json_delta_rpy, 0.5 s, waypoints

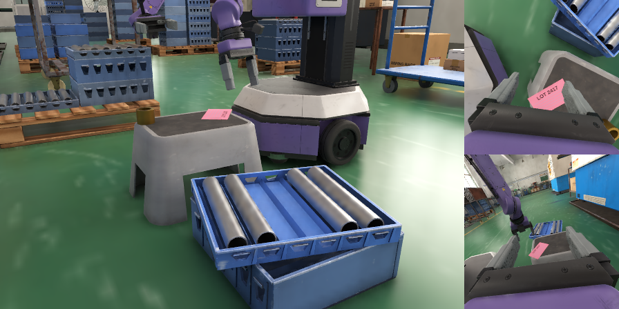R 518 -101 469, 0 100 -7, 100 -1 -8, 94. L 379 199 316, -8 28 -96, 97 25 0, 88. Camera 928 1144 496, -45 -83 -34, -88 48 -1

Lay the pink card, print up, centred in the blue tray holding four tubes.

{"right": {"position": {"x": -0.1, "y": 0.0, "z": 0.2}}, "left": {"position": {"x": 39.1, "y": -42.5, "z": -33.5}, "rotation": {"roll": 7.6, "pitch": 1.8, "yaw": -35.6}}}
